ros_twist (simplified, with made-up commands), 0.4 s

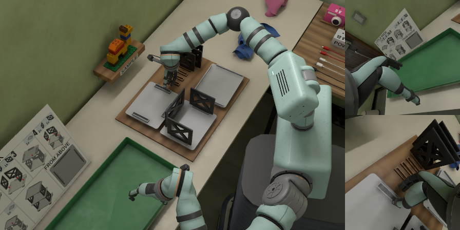R 561 -324 59, 14 44 -89, -28 -84 -46, 30, tips 13 18 105, 17 61 106, 3 61 105. L 483 285 245, 0 0 -100, -100 0 0, 81, tips 13 10 103, 18 -89 104, 3 -90 105. Base. Camera 308 810 1478, 11 -57 -82, -98 -21 1

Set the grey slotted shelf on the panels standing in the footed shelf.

right_twist: {linear: {x: 0.007, y: 0.019, z: -0.032}, angular: {x: 0.00, y: 0.00, z: 0.00}}
right_gripper: {position: 0.031}
right_thumb: {thumb_x: 0.000, thumb_y: 0.000, thumb_z: 0.000}
right_index: {index_x: 0.000, index_y: 0.000, index_z: 0.000}
right_middle: {middle_x: 0.000, middle_y: 0.000, middle_z: 0.000}
left_twist: {linear: {x: 0.000, y: 0.000, z: 0.000}, angular: {x: 0.00, y: 0.00, z: 0.00}}
left_gripper: {position: 0.081}
left_thumb: {thumb_x: 0.000, thumb_y: 0.000, thumb_z: 0.000}
left_index: {index_x: 0.000, index_y: 0.000, index_z: 0.000}
left_middle: {middle_x: 0.000, middle_y: 0.000, middle_z: 0.000}
cmd_vel: {linear: {x: 0.000, y: 0.000}, angular: {z: 0.000}}
